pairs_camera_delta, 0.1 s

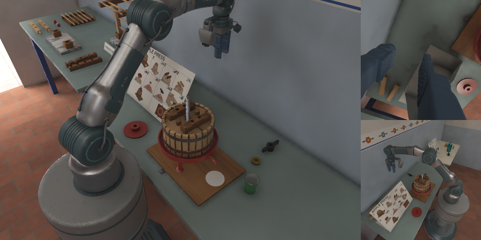R 168 -287 1177, 3 75 66, -65 52 -55, 38. Base. Camera 904, -2 -75 -66

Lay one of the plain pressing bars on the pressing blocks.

position x=+0 y=+0 z=+0 rotation rx=-0.1 ry=+0.0 rz=+0.0 | base forward=-3 left=+59 turn_left=-0.1
